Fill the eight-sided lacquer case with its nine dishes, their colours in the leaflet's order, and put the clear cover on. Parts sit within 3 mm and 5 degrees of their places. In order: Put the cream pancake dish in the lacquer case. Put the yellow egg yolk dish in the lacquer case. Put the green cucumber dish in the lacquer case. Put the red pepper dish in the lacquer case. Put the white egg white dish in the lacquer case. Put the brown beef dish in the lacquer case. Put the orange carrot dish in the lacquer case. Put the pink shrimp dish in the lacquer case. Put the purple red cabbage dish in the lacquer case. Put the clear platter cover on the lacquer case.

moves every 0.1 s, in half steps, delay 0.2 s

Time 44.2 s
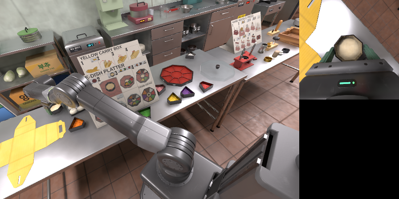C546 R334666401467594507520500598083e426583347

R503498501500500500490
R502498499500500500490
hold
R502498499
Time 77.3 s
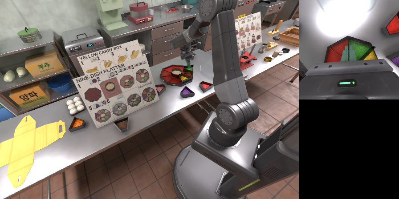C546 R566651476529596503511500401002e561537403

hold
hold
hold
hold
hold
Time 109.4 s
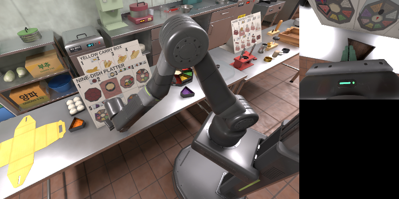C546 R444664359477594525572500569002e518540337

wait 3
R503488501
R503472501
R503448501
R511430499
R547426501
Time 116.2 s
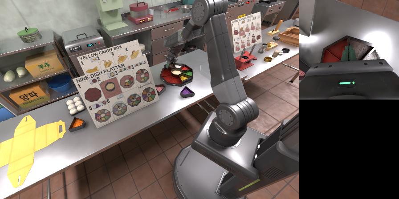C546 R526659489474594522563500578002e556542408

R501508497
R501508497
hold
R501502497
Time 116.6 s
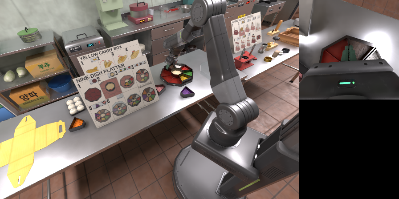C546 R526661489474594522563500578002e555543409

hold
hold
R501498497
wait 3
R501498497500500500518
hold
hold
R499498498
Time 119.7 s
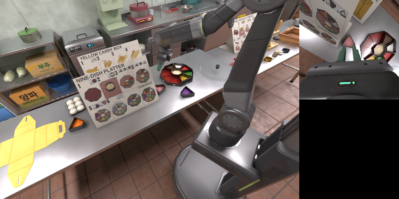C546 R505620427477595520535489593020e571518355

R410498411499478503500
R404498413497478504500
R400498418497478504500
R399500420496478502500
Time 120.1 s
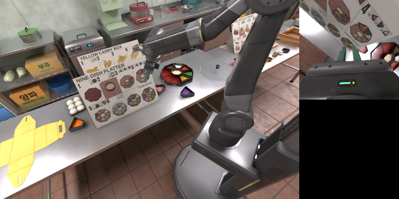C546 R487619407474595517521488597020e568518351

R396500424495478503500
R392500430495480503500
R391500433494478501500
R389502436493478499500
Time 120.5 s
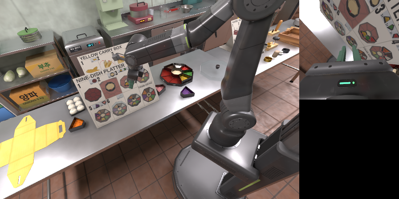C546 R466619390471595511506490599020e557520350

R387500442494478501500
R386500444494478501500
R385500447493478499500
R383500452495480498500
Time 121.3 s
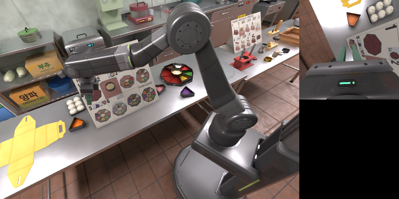C546 R417619365472596495475498597020e520538347

R412574485497490504500
R432594493499494503500
R452602497
R473594500
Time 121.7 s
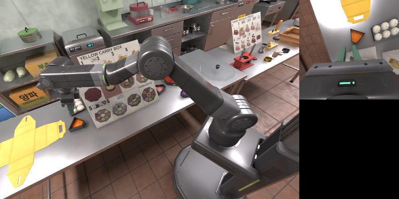C546 R394630360473596490465500594020e500558347

R487576502
R497550504
R501532502
R503514501
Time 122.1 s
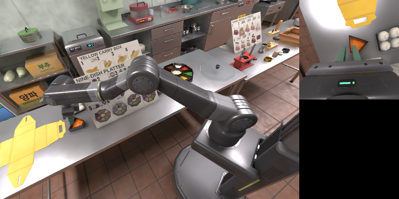C546 R387649359473596490464500593020e491571347

hold
hold
hold
hold
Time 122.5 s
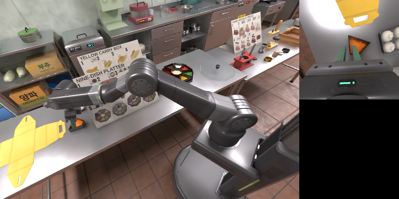C546 R387654359473596490464500593020e491572347

hold
R504498503
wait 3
R503504501500498500500
R500514500
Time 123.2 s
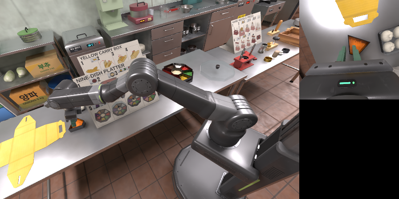C546 R387654360473596490465500593020e491572347

R497524499
R495530498
R494530496
R494526496
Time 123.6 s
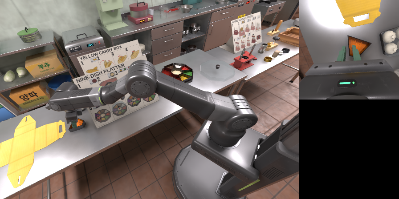C546 R386658360473596490464500593020e490574347

R496516497
R500510500
hold
hold
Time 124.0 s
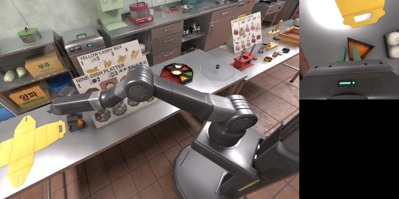C546 R385663359473596490464500593020e487578347

R502498499500500500480
hold
hold
R503496501
hold
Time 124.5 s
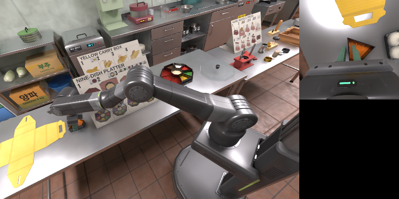C546 R384664359473596490464500593009e487579347

hold
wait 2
R503486501
R503472501
R503446501
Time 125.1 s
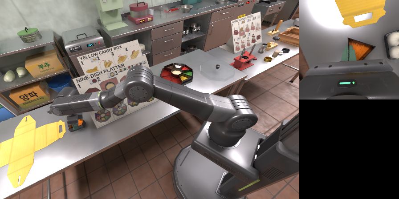C546 R384664359473596490464500593002e487579347

R504424500
R508398498
R513382498
R520370499
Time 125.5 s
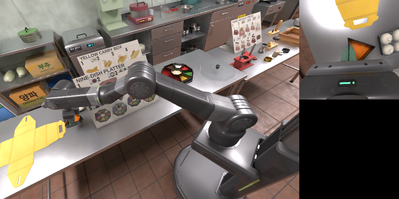C546 R385651359473596490464500593002e489575347

R528370502
R538370504
R546374504
R559378507
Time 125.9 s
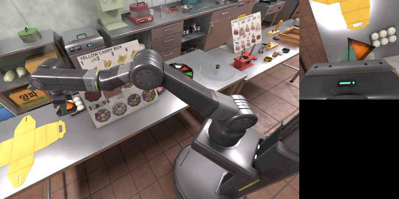C546 R389624359473596490464500593002e495565346

R571388512
R584402517
R595420521
R592446524
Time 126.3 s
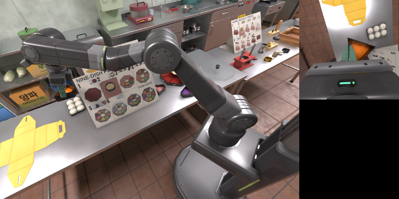C546 R402599361473596490464500593002e507550347

R579468524
R554486518
R535494512
R518498505
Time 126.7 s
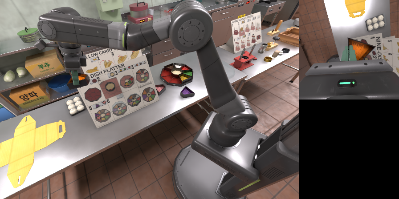C546 R419589366473596490464500593002e524535348

hold
hold
hold
R504498500 B498494500
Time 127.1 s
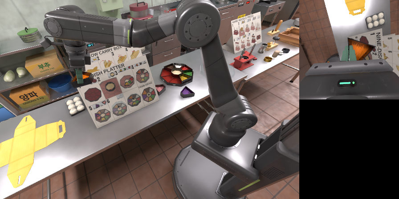C546 R422589367473596490464500593002e528533349

B493484500
B488473500
B484463500
B481454500
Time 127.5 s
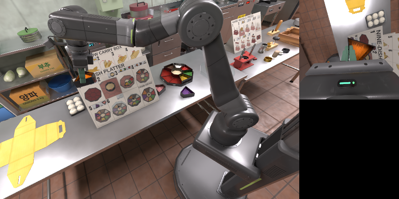C546 R426590369473596490464500593002e531533350

B478447500
B476443499
B475440499
B475439500
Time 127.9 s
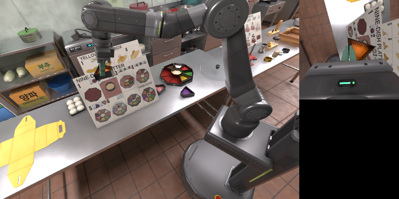C546 R446589379473596490464500593002e549533360

B476441500
B477445500
B479451500
B483458500
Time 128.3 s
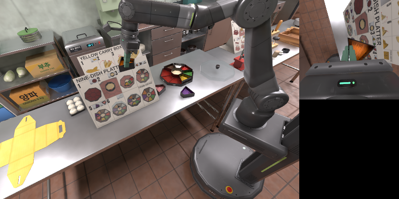C546 R470589393473596490464500593002e573533373

B487467499
B491478500
B495489500
hold
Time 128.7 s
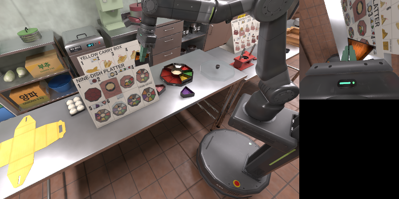C546 R487589402473596490464500593002e591533383

hold
hold
hold
hold
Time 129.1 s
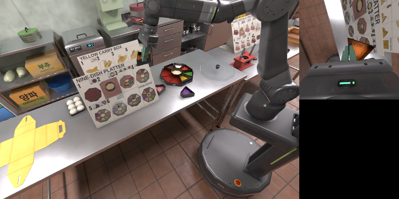C546 R488589402473596490464500593002e593533384

R513498505
R525498510
R545496520500502500500
R565498528500504500500
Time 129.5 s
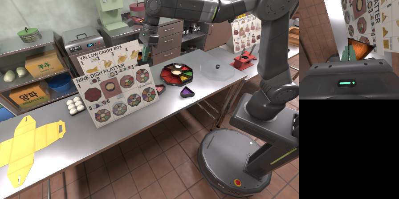C546 R489590403473596490464500593002e594532384

R585500541500506500500
R596502555500508500500
R600508569500510500500
R596514578502510499500
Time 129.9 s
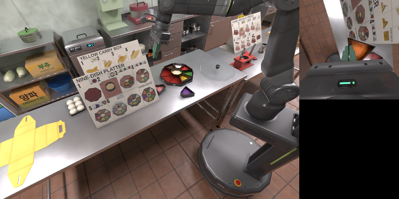C546 R503590410472596490467500594002e605526385

R584520586502510499500
R574528593502510499500
R558538601499510498500
R541548602499510498500
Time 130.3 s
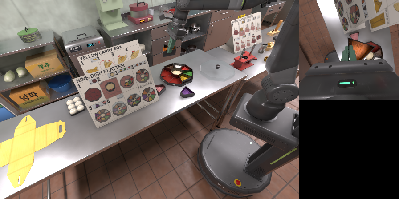C546 R522594427472596493474500597002e619521388

R521562603502510499500
R507572597502510499500
R495580589502510499500
R484588581503510501500
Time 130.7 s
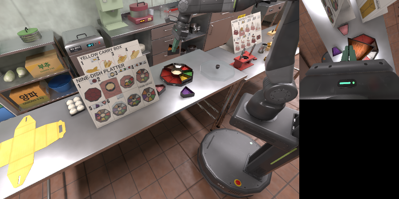C546 R530605449472596494481500598002e618523396

R478596569503508501500
R475600554501506502500
R475598541500506500500
R478592528
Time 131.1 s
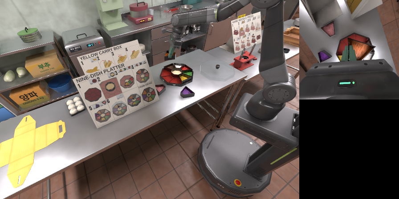C546 R526625466472596496487500599002e606530408

R484580517
R491566509
R495548504
R496532502
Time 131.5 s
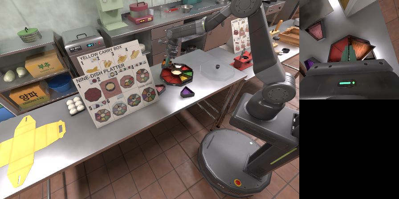C546 R522644472472596497489500599002e595539416

R498516501
R500506500
R502502499
hold
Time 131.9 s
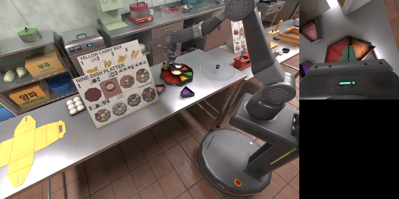C546 R521651472472596497490500599002e592543418

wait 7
R501498497
hold
R501498497
hold
hold
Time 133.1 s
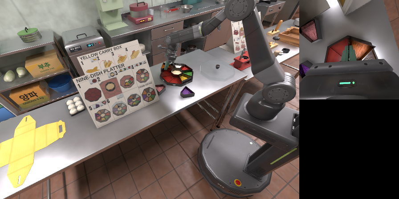C546 R521651472472596497489500599002e592543418

R503500501501500502500
R504504503
R504506503
R503508501
R502508499
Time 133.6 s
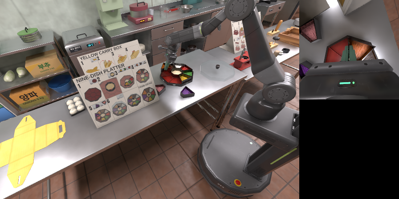C546 R521652472471596497489500599002e592543419

R501508497
R501508497
R502510499
R502510499
